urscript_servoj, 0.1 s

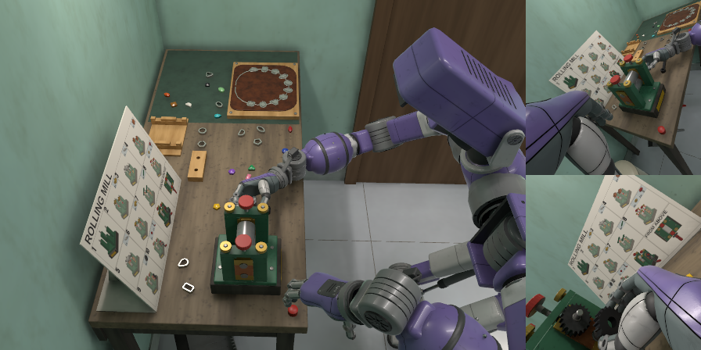R joints 59 34 -36 87 137 -22 -2, 605 -58 95, 8 100 6, 100 -8 -1, 34, tips 15 22 124, 25 71 125, 6 71 125, -10 42 56. L joints 133 84 -72 113 107 -78 -7, 448 310 273, 0 0 -100, -77 64 0, 96, tips 15 12 123, 21 -106 124, 4 -106 125, -13 -107 122. Torso joints 317. Base. Camera 539 722 1095, 2 -67 -74, -100 -3 -1
servoj([1.0253, 0.6013, -0.6221, 1.5180, 2.3837, -0.3794, -0.0341]) # right
rq_move(164) # right
set_thumb([0.015, 0.022, 0.124]) # right
set_index([0.025, 0.071, 0.125]) # right
set_middle([0.006, 0.071, 0.125]) # right
set_ring([-0.010, 0.042, 0.056]) # right
servoj([2.3237, 1.4669, -1.2532, 1.9698, 1.8741, -1.3647, -0.1274]) # left
rq_move(0) # left
set_thumb([0.015, 0.012, 0.123]) # left
set_index([0.021, -0.106, 0.124]) # left
set_middle([0.004, -0.106, 0.125]) # left
set_ring([-0.013, -0.107, 0.122]) # left
set_torso([0.317])
set_base([0.000, 0.000, 0.0000])

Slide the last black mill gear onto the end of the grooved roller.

servoj([1.0292, 0.5931, -0.6321, 1.5219, 2.3757, -0.3661, -0.0300]) # right
rq_move(203) # right
set_thumb([0.018, 0.050, 0.115]) # right
set_index([0.022, 0.056, 0.121]) # right
set_middle([0.006, 0.056, 0.120]) # right
set_ring([-0.010, 0.042, 0.057]) # right
set_base([0.000, 0.000, -0.0004])
